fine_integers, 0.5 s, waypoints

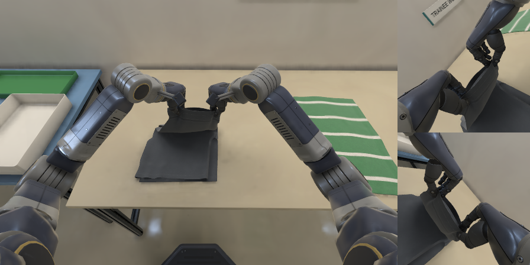R 551 -53 988, 7 9 -99, 89 45 10, 0, tips 17 32 124, 20 48 125, 7 46 125, -13 47 122, -27 49 110. L 552 65 990, 7 -10 -99, -89 45 -11, 0, tips 15 -35 124, 20 -49 125, 2 -47 125, -13 -47 122, -28 -49 109. Base. Head 0 52. Camera 107 0 1437, 61 0 -79, 0 -100 0
55141,-5342,98798,16258,26673,1744,0,1658,3202,12397,2015,4767,12472,746,4624,12488,-1272,4710,12205,-2720,4890,10961,55208,6481,99018,-16270,26680,-1874,0,1507,-3452,12402,2035,-4904,12520,227,-4700,12513,-1291,-4738,12210,-2799,-4891,10902,0,0,0,5,9074

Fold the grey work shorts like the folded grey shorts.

55141,-5342,98798,16288,26712,1655,0,1890,6194,11089,1893,3149,11698,534,3848,12059,-1269,4693,12199,-2710,4887,10961,55208,6481,99018,-16233,26743,-1726,0,1825,-6501,11079,1913,-3001,11614,457,-3812,12013,-1290,-4730,12207,-2790,-4888,10902,-6242,2,-1,21,9073
